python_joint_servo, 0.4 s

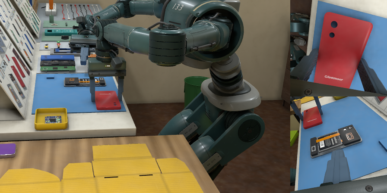R joints 74 64 -86 118 -55 33 -54, 416 -84 53, 14 88 -46, 99 -16 0, 0. L joints 96 53 -97 125 -88 86 -18, 362 186 14, -1 0 -100, 100 0 -1, 71. Torso joints 253. Base. Camera 507 1454 487, -19 -92 -34, -98 19 5
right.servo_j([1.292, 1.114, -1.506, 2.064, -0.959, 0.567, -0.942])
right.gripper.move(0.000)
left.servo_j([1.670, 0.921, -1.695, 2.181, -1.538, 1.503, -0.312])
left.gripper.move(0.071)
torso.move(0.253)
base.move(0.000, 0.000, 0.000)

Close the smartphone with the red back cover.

right.servo_j([1.291, 1.114, -1.506, 2.064, -0.958, 0.568, -0.943])
left.servo_j([1.684, 0.895, -1.674, 2.168, -1.511, 1.523, -0.399])
left.gripper.move(0.061)
